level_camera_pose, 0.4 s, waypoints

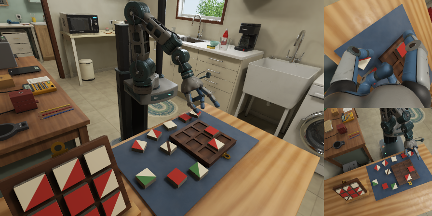R 211 418 731, 42 84 -35, -62 -1 -78, 38, tips 0 -28 158, 94 0 157, 0 28 158, 23 0 99. Base. Camera 494, 3 51 86, 100 -6 0
R553604433542584465438499422038t500500500i500500500m500500500r500500500 B500500500

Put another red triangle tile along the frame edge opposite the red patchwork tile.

R550612443545584471446500416038m500501500
